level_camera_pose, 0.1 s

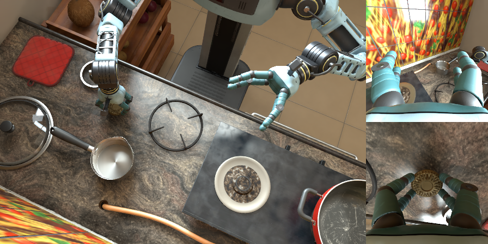R -198 1006 402, -3 100 -7, -99 -2 16, 45, tips 19 -30 130, 19 30 131, -19 32 131, -19 -32 131. L 189 682 285, -83 7 -55, -55 2 84, 112, tips 19 66 131, 19 -66 131, -19 -66 131, -19 66 131. Camera 1041, 4 94 33, 100 -4 0
R450751351497600493401498516045t500500500i500500500m500500500r500500500 L547670321417507445445502584112t500500500i500500500m500500500r500500500

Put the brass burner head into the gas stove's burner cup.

R462750359496599487402498519030t499512498i500479495m500478494r500522494
